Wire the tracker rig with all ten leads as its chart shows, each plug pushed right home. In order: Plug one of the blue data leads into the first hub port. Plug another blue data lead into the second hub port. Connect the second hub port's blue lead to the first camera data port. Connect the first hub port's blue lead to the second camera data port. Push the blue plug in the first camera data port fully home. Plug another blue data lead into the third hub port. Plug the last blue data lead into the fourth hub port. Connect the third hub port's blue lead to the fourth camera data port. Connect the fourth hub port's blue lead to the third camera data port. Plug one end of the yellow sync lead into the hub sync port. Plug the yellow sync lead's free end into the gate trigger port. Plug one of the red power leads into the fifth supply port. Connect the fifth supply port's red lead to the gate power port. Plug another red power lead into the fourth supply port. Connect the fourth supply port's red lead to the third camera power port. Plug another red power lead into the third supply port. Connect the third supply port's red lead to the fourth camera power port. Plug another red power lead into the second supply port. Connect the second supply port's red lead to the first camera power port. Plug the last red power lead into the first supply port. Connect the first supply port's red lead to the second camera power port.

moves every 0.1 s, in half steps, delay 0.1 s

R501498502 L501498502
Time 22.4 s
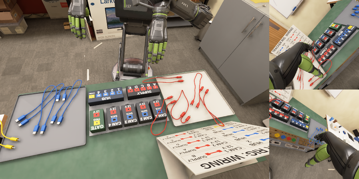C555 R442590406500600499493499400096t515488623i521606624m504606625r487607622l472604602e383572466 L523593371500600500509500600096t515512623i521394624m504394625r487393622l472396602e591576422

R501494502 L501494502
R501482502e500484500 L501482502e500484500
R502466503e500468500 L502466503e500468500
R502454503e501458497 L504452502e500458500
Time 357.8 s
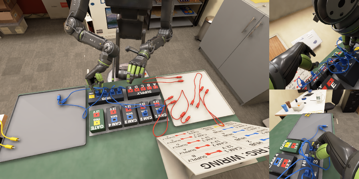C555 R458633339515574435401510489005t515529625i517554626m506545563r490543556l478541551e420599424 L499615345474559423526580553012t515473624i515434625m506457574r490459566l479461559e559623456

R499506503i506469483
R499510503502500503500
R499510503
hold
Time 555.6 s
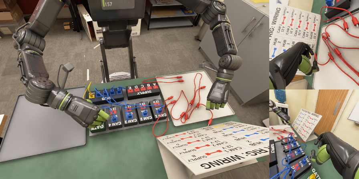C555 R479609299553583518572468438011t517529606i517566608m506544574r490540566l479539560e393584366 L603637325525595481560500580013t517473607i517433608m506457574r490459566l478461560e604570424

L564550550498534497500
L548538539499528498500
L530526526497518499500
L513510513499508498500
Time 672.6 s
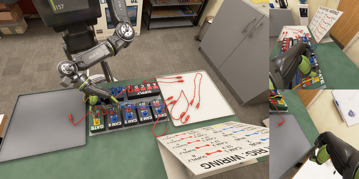C555 R375603301486599489560500420012t517528606i517566608m506544574r490540566l479539560e303545367 L475620303515576436402503480039t515491615i515416616m506456574r490460566l478461560e492584386

R525512510498522504500 L546488533513518502500
R533518512498530504500 L561484542515524502500
R538520512499534506500 L569482547520528502500e596482544
R538520512497534507500 L570482544522530501500e592472546
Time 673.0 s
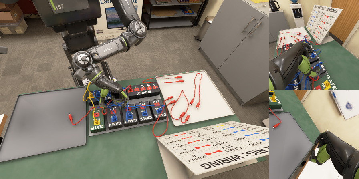C555 R380606303482598491545500411014t517527606i517567608m506544574r490540566l479539560e306548361 L485618311505582443400503496039t515491615i515416616m506456574r490460566l478461560e506583392

R536522513497534507500 L569482540521532499500e583472550
R535522511499536506500 L571482536521530499500e575470552
R535522511499536506500 L570482534520530497500e568468552
R538522512500536507500 L569482532520530497500e560466552
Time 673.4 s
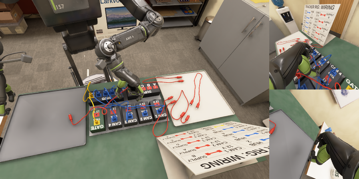C555 R388611305477597495519500402014t517527606i517567608m506544574r490540566l479539560e317554348 L500615320494590457402503519039t515491615i515416616m506456574r490460566l478461560e525577404

R538520512500534507500 L570484534520530495500e553466552
R537520510500534507500 L570482537519530493500e550462554
R535522511500536507500 L564484547519530493500
R536522513501536506500 L560482555517530494500
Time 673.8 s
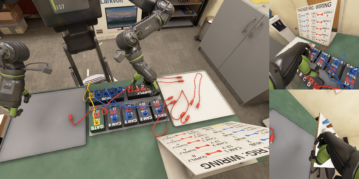C555 R396616307472596502492500400014t517527606i517567608m506544574r490540566l479539560e332562337 L515612328490596473409503542039t515491615i515416616m506456574r490460566l478461560e537570416

R536522513501534506500e575520470 L554484565516532492500
R535522511501534506500e574504471 L552484573515532491500
R537520510501534506500e575486470 L550486577514532489500
R537520510501536506500e576476472 L549486575514532489500
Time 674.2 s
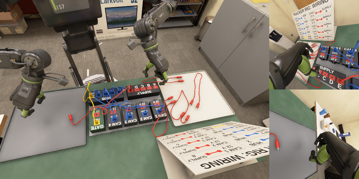C555 R404622310470595511466500406014t517527606i517567608m506544574r490540566l479539560e349567330 L527609343492599487422502563039t515491615i515416616m506456574r490460566l478461560e546563432

R534520509503536505500e573478478 L547486577514532489500
R534522509502536503500e570486485 L548486578512532488500
R534520509502534503500e565494491 L547486579512530488500
R532520511503534505500e565498495 L543486581512530488500
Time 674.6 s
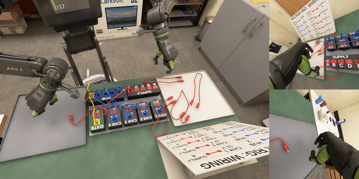C555 R413628313471593522439500420014t517527606i517567608m506544574r490540566l479539560e368563325 L540606363500600499442501581039t515491615i515416616m506456574r490460566l478461560e550555457

R531522509505536504500e563502499 L539486586510530486500
R531522509504534502500e558506502 L535488591508528486500
R530522510504534502500e554504504 L532488593508526486500
R530520510504532502500e553502505 L527488589507524489500
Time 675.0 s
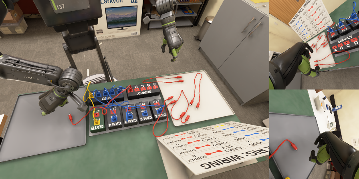C555 R420633315475591532420500439014t517527606i517567608m506544574r490540566l479539560e381563326 L549604382511599504461501592039t515491615i515416616m506456574r490460566l478461560e546548479

R522514505503524501500e543502504 L520490570506518491500
R514508503503516501500e528500504 L514494545503512493500
R504504502 L505496520501506497500
hold
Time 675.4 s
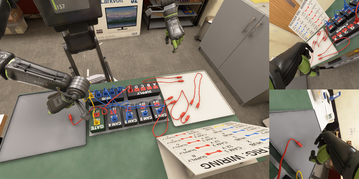C555 R424635316479591537413500450014t517527606i517567608m506544574r490540566l479539560e387563327 L553603393517599505470500595039t515491615i515416616m506456574r490460566l478461560e542545489

hold
L498496501
hold
hold
R497498499
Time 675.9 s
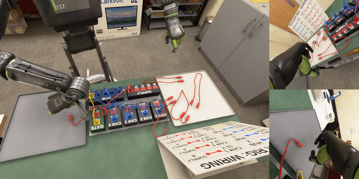C555 R424635317479591537413500450014t517527606i517567608m506544574r490540566l479539560e387563327 L552603393516599505470500595039t515491615i515416616m506456574r490460566l478461560e541545490

R496498498 L496496500
hold
hold
hold
R498512497e510498501
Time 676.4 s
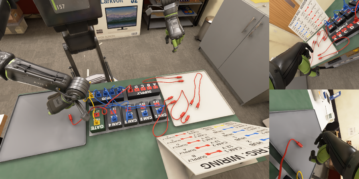C555 R424635316479590537413500450014t517527606i517567608m506544574r490540566l479539560e387563327 L552602393516599505470500595039t515491615i515416616m506456574r490460566l478461560e541545490

R500528493e521496503
R505546485e537502507
R507556481e541514512
R505552485
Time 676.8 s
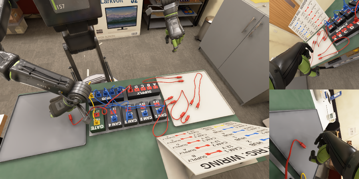C555 R425641314478590537413500450014t517527606i517567608m506544574r490540566l479539560e392563327 L552602393516599505470500595039t515491615i515416616m506456574r490460566l478461560e541545490

R504540491
R500528496
R497518499
R498510501
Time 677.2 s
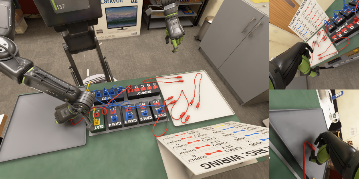C555 R426651312478590537413500450014t517527606i517567608m506544574r490540566l479539560e397568330 L552602393516599505470500595039t515491615i515416616m506456574r490460566l478461560e541545490

R498506501
hold
hold
hold
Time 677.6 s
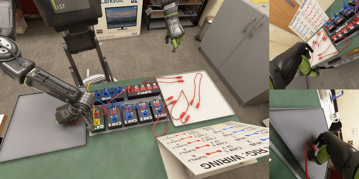C555 R426652312478590537413499450014t517527606i517567607m506544574r490540566l479539560e397569331 L552602393516599505470500595039t515491615i515416616m506456574r490460566l478461560e541545490

Rt500505500i500496501
L497498499
hold
Ri500495500
Rt500501500
